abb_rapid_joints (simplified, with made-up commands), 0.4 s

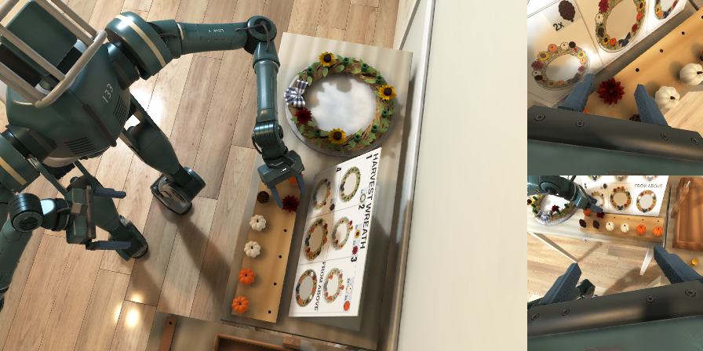R joints 63 51 -23 140 -90 88 25, 357 -120 1126, 47 60 -65, 80 -59 3, 110. L joints 57 58 -64 108 -125 60 32, 546 245 882, 57 -18 -80, -31 -95 0, 62. Torso joints 357. Base. Camera 854 -151 2336, -26 25 -93, 73 69 -2
T_ROB_R: MoveAbsJ [63.0,51.2,-23.0,140.1,-90.5,87.9,24.6], v10, fine, tool0;
T_ROB_R: g_MoveTo 110.0;
T_ROB_L: MoveAbsJ [57.0,58.5,-64.2,108.1,-125.2,60.0,32.3], v10, fine, tool0;
T_ROB_L: g_MoveTo 62.2;
Set_torso [356.5];
Set_base [0.0,0.0,0.0];

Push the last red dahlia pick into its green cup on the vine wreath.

T_ROB_L: MoveAbsJ [52.7,57.2,-65.6,105.4,-129.5,55.2,32.9], v150, fine, tool0;
T_ROB_L: g_MoveTo 62.3;
